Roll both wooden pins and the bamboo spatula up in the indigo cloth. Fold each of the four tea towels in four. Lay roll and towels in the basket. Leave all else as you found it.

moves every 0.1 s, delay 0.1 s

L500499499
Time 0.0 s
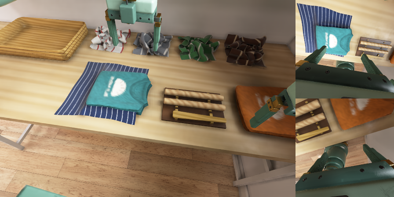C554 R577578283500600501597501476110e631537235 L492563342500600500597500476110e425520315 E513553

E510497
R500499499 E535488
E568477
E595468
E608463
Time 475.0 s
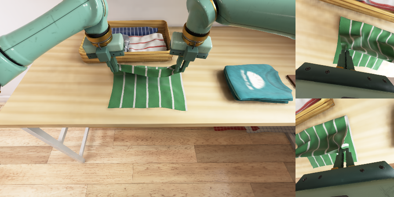C555 R529591343491599510599510491008e592532295 L472592344510599510600490498002e410554297 E500554

R501516482494498499500 L501516482495500501500
R501516482494498499500 L501516483494500501500
R501516482494498499500 L501516484493501501500
R501514482494498499500 L501514484494501501500
R501513483494499499500 L501513483494500501500
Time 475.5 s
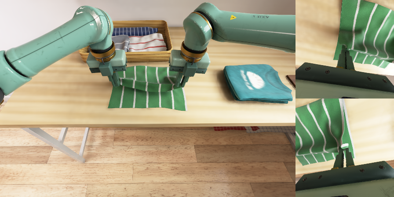C555 R529601333492600498600507495008e593536294 L473601335508600499600492499002e409559295 E500554

R501512483494498499500 L501511483494500500500
R500511483494498499500 L500510484494500501500
R500509484495498499500 L500508484494500501500
R500508484495497499500 L500507484495501501500
R500507484496498500500 L500506484496501501500
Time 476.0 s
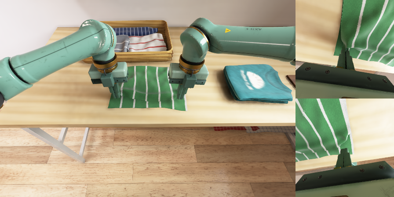C555 R529607324494599488600505498000e594539294 L473607327506599488600494499002e408561294 E500554

R500504490 L500503490
hold
hold
R501499500502500499513
R502498499503500499527
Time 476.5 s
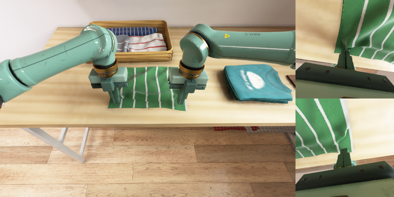C555 R529609321495599485600505499000e594540294 L473609323505599485600495499002e408562294 E500554

R502497499503500499500
R502498500504500498513
R503498500504500498500
R503498499503500498500
hold
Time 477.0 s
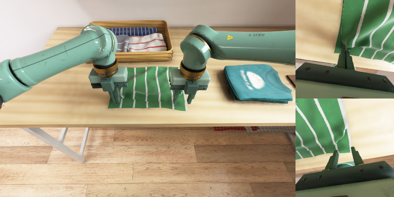C555 R531608321498600492600502499040e596539293 L473609323505599485600495499002e408561294 E500554

hold
hold
R504495501505497503507
R507491501509494506515
R509490501510494507500
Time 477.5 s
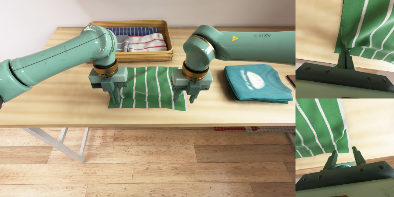C555 R532607321496600498600504502055e598538292 L473609323505599485600495499002e408561294 E500554

R509490502510494507507
R509490502510493508500
R509490501510493507508
R509490501510494507500
R507491501509494507500
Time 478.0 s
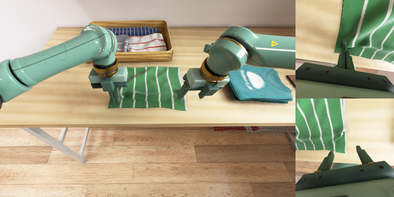C555 R537601322482597516597516517070e611538283 L473609323505599485600495499002e407562294 E500554

R505494501505496504500
hold
hold
hold
R497502507497503496491
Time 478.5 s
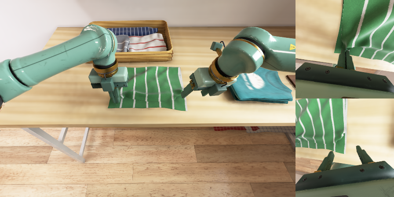C555 R539599323476595521596519522070e616539278 L473609323505599485600495499002e408562294 E500554

R493504515494506492483
R491505517493507490500
R493505515493508490492
R495506512493508491500
R496507509493507491491
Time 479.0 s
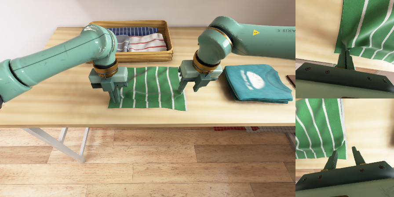C555 R535602330492599511599507509045e604536288 L473609323505599485600495499002e408562294 E500554

R496507507493507490500
R497508505494507490500
R498510504497504493500
R498511503499501497500
R499513502500500498500
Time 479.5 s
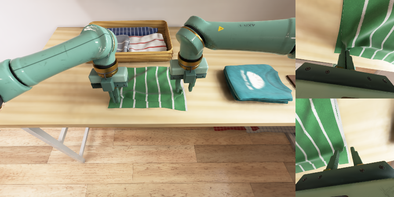C555 R534607334508600500600492498036e590535296 L473609323505599485600495499002e408561294 E500554

R499514501500500498497
R499508500
hold
hold
hold
hold
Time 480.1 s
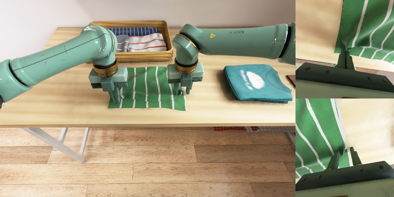C555 R533612334510599500599490498033e587538297 L473609323505599485600495499002e408561294 E500554

R500500500
R500500500501499500500
hold
R500500499
R499500499500500499493
R498500500
R496500500500500500491
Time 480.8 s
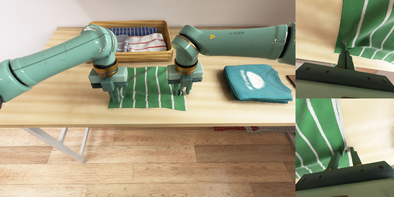C555 R533612334511599501599489499028e587538297 L473609323505599485600495499002e408562294 E500554

R496500499500500499500
R496500499500500498492
R496501500500500498500
R497501500500500498494
R497500499500500497494
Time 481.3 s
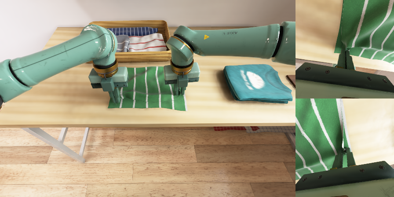C555 R531613335513599500599487499013e584538298 L473609323505599485600495499002e408562294 E500554

R497501499500500498495
R497501499500500499495
R498501499500500500495
hold
hold
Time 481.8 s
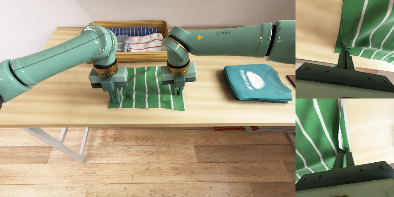C555 R530613335516599500599484499009e581537299 L473609323505599485600495499002e408562294 E500554

R500500500
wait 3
R501495495498500503500 L500500498
R501490490496501505500 L499501497499500500500
R502492488497501506500 L499501496
R502497486498500505500 L500501495499500500500
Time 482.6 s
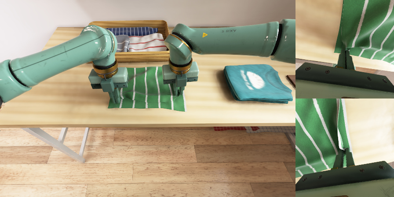C555 R530611332512599497599488499009e584537298 L473609323505599485600495499002e407562293 E500554

R502500484498500504500 L500502494
R502500483498500504500 L499502494499500500500
R501501481498500505500 L499502492
R501501480498500505500 L500501491
R501501487 L500501495
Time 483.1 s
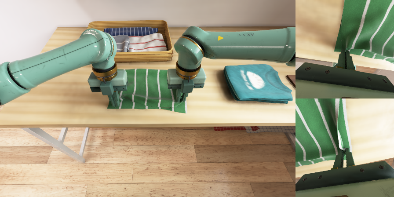C555 R530610324502600494600498499009e592539295 L472610320505598483600494499002e406562293 E500554

L500500498499500500500
hold
hold
R500499499
hold
hold
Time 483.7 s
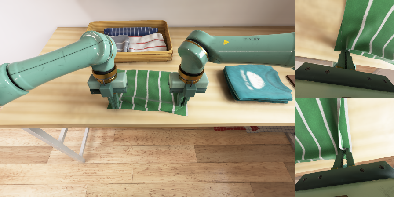C555 R531611321500600493600500499009e594539294 L472610318505598482600495499002e406562292 E500554

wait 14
R501500498 L500500497
R502500496499500500500 L499500494499500500500
R503501495 L499500493498500501500
R503502495499500500500 L499500494498500501500
R503502496 L499501494
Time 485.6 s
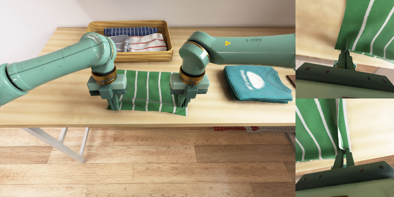C555 R532611319500600492600500499009e595540293 L472611316505598481600495499002e405562292 E500554

R502502496500500500514 L498502494499500500514
R502501498 L498501497499500500508
R502500499 L499500499500500500508
R501499500500500500496
R501499500500500500507 L499499499500500500515
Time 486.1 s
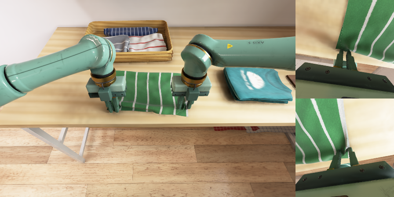C555 R533612318500600492600500499023e597540293 L471611315505598480600495499018e404562292 E500554

R502499499
R502498499500500500505 L498498500500500500507
R502494499 L498495499502500500500
R502490498501500501506 L498491498504500501507
R502485497 L498486497505500501500
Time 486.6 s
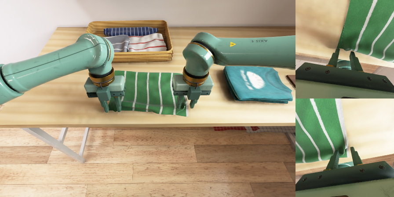C555 R534610318500600492600500499042e598539292 L470610314504598481600495500040e403562291 E500554

R502482497501500501500 L498484496505500501500
R502482497502500500500 L499483496507500501500
R502483497503501499503 L501483495508500502504
R501482498503500499500 L501482494509500502500e497490501
R501482498503500499500 L501481493510500502500e497490501
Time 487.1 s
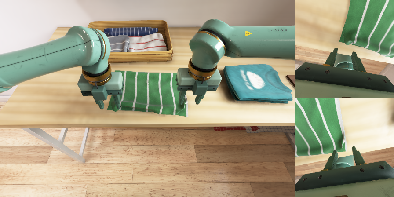C555 R535601317499600496600501499045e601534290 L470601312502600495600498499044e400556292 E500554

R501482497503500499500 L502480493510500502500
R501483497502500500500 L503480493509500501500
R500489499501500500500 L502488495505500501500
L501496498501500500503
hold
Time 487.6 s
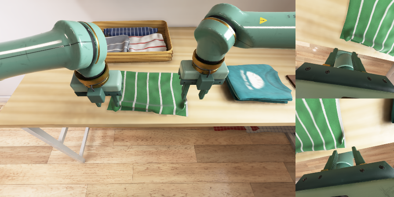C555 R535593316500600500600500499045e602529289 L471593309500600509600501499044e399549293 E500554

hold
hold
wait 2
B501500500
B504500500
B507500500
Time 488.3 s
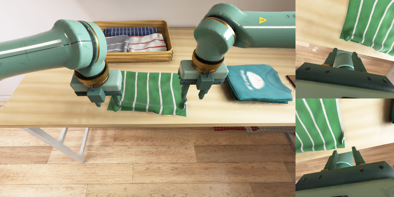C555 R535593316500600500600500499045e602529289 L471593309500600509600500499047e399549293 E500554

R500500500 B511500501
B515500501
B517500501
L500500500 B519500501
B520500500
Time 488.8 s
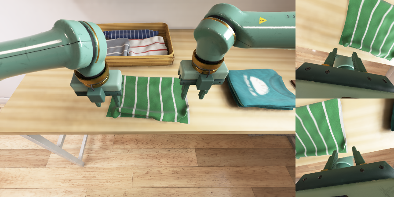C555 R535594316500600500600500499045e602529288 L471593309500600509600500499047e399549292 E500554

B520500500
B519500501
B518500501
B516500501
B514500501
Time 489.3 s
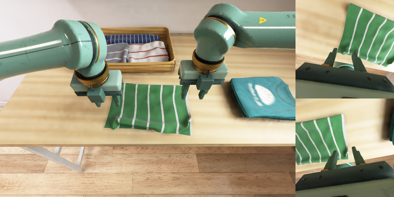C555 R535593316500600500600500499045e602529288 L471593309500600509600500499047e399549292 E500554

B510500500
B506500500
hold
hold
R498499507 L510500490501501500500
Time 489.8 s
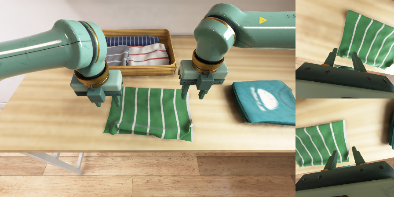C555 R535594316500600500600500499045e602529289 L471593309500600509600500499047e399549293 E500554

R495500515499501500500 L520501481
R492500517499502500500 L522502480502501500500
R490500516499502500500 L521504481
R488499515 L521505482501501500500
R486500515500501500500 L521506484502502500500e521506508
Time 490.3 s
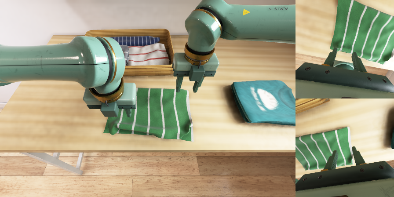C555 R531594324500600498600500496045e596529293 L481594300500599512600500497047e407548297 E500554

R485500514499501500500 L520507486
R483501512499501500500 L519508488501501499500
R480502512 L520510489502501499500
R476502512 L521513490
R471504511500500501500 L520516491501500500500
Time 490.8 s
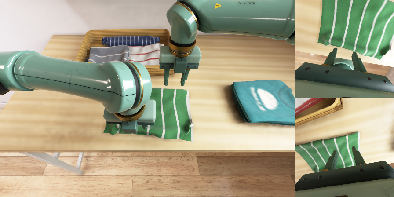C555 R521595332500600496600499495045e585530298 L492600293500599515600500495047e419551301 E500554

R469506510 L519517493501500500500
R471507508500500500500 L516517494502500500500e517517499
R474509506 L511516496
R480514504500500500500 L506513500
R486516503 L502511503
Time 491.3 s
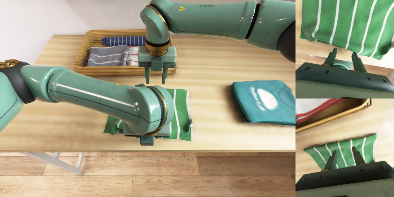C555 R506599336500600495600500495045e569533302 L500609290500599517600501495047e430558301 E500554

R492513501 L500507505
R496509500 L500502507
R499506500 L500499508
R500503499 L500499509501500500497
R500501499 L500500506
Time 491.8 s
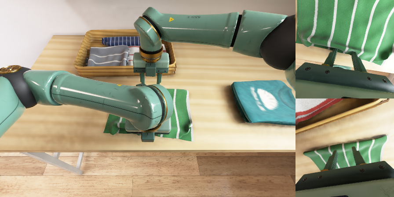C555 R503605337500600495600500495045e563537302 L500611294500599517600501495045e429561300 E500554

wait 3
L500499500
L500499500500500500503
hold
hold
L500500499500500500497
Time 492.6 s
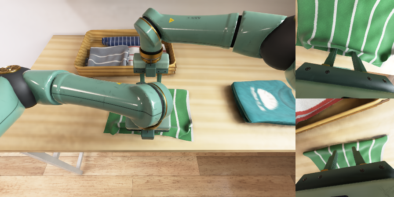C555 R503605337500600495600500495045e564537302 L500612295500598518600501495047e429561300 E500554

hold
hold
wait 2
R499506500 L501500499500502500500
R499513500 L501501498501505500503
R499515500 L500501498501506501500
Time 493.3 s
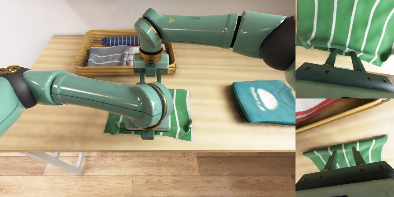C555 R503606337500600495600500495045e563538302 L501612295500598518600501494044e429562300 E500554

R499513500 L500500498501505501497
R500508499
L500500499500501500500
hold
hold
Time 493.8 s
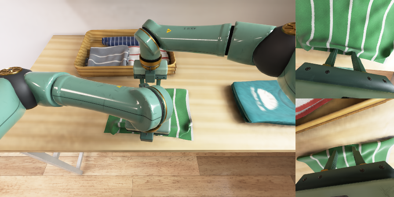C555 R502612337500600495600500495045e562541302 L501612294501598519599502486044e429562299 E500554

hold
L500499500500500500503
L500499500500500500503
L500499500500500500503
L500500499500500500497
hold
R500501500 L500501500
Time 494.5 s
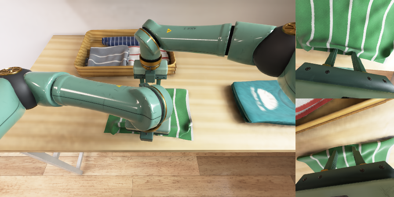C555 R502612337500600495600500495045e563541302 L501612294501598519599502486044e429562300 E500554

R500502500 L500502500
R500502499 L500502500
R500502499 L500502500
L500503500500500500503
R500501500500500500494 L500503500500500500495
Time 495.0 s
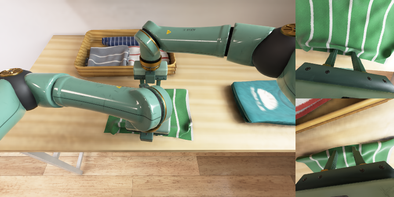C555 R502613337500600495600500495045e562542302 L501613295501598519599502486044e429563299 E500554

R500501500
R500501500
R500502500
R500502499500500500493 L499502500500500501493
L499503500
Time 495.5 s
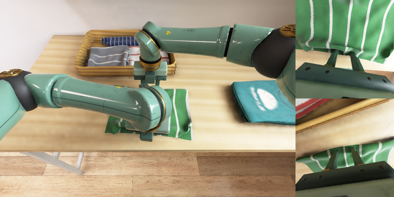C555 R502613338500600495600500495039e562542302 L501613295502598519599501486039e429563299 E500554

R501502500499500500493 L499503500500500501493
hold
R500503499500500500493 L499503500500500501493
hold
R500502500500500499492 L499502500500500501493
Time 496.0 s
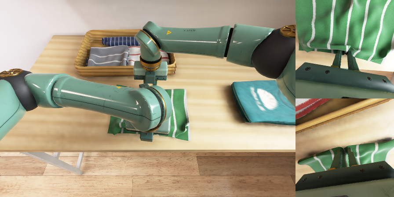C555 R502613338499600495600501495019e563543302 L501613295501598519599501486019e429563299 E500554

hold
R500502500500500500494 L499503500500500500494
R501502500500500500494 L499503500500500500494
hold
hold
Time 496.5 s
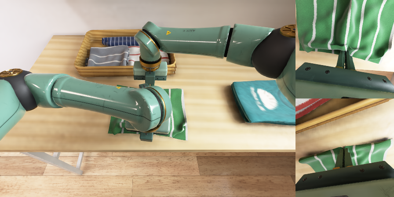C555 R502613338500600495600500495003e562542302 L501613295501598519599501486004e429563299 E500554

R500503500
hold
hold
hold
R501502499
hold
hold
hold
R500503500
hold
hold
hold
hold
R501502500
hold
R500503500
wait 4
R501502500
hold
hold
R500503500
hold
hold
R501502500 L499504500
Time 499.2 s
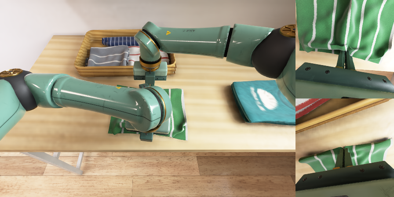C555 R502613337500600495600500495003e562542302 L501613295501598520599501486004e429563299 E500554

hold
L499503499
R500503500
hold
hold
hold
R501502500
hold
hold
R500503500
hold
hold
hold
R501502500 L499504500
hold
L499503499
R500503500
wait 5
R501502500
hold
hold
R500503500
hold
hold
R501495500498500500500 L499496500496498501500
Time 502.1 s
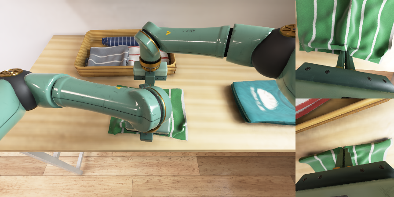C555 R502613337500600495600500495003e562542302 L501613295501598520599501486004e429563299 E500554

R501487500496501500500 L498489500494496500500
R501480500496501500500 L498483500494495500500
R502476498498502500500 L497479499494497500500
R505472498501507501500 L495473499497504500500
R508470498505512500500 L492470499500511501500e493481503
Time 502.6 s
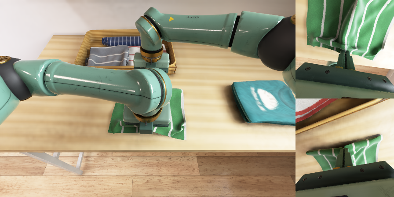C555 R503604337499600491600500491003e563538302 L500604295500599510600501491003e428556301 E500554

R511469496506514500500 L490469500502514501500
R512470495506515500500 L489471500502515501500
R512476495505515501500 L489476501503515502500
R511480495504515501500 L489480502503515502500
R510483494504515501500 L489483502503515503500
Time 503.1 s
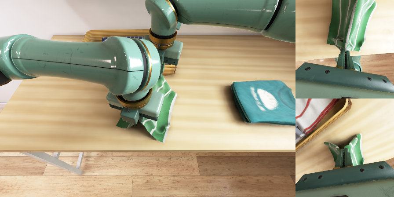C555 R509589335497600502593504464003e574529301 L494589295502599514593503464003e423546302 E500554

R510484494504515502500 L489483504503514503500e492493499
R510485493504515502500 L490485505503514503500
R510486493504515502500 L491487506503515503500
R510487492503515502500 L490488506503515503500
R509489492503515501500 L491489506503515502500
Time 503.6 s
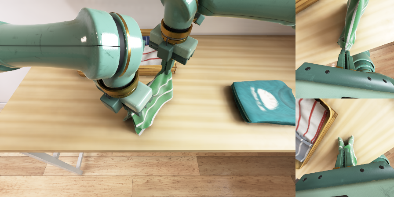C555 R515580331495599511579511439003e584525297 L488581298502598520579510439003e417541301 E500554

R508490492504515501500 L492490507503515502500
R508491491504515502500 L492491507503515503500e494504497
R507492491504516503500e511503496 L493491507504515504500
R506492491504516504500 L494492508505516505500
R506493491505515505500 L494493510505516505500
